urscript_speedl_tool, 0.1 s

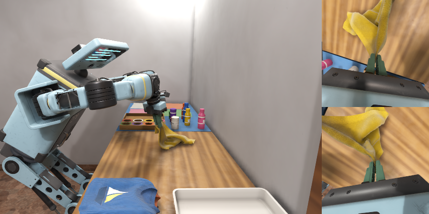R -5 321 1026, 21 97 13, 76 -7 -65, 6. L -6 321 1213, 22 97 -13, -97 22 -5, 5. Base. Camera 455, 0 22 98, 100 -2 0

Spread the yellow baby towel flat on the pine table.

speedl(in_tool([0.071, 0.064, -0.082, -0.20, 0.18, 0.12]), a=5) # right
rq_move(238) # right
speedl(in_tool([0.012, -0.074, -0.099, 0.23, 0.02, -0.01]), a=5) # left
rq_move(239) # left
set_base([0.000, 0.000, 0.00])
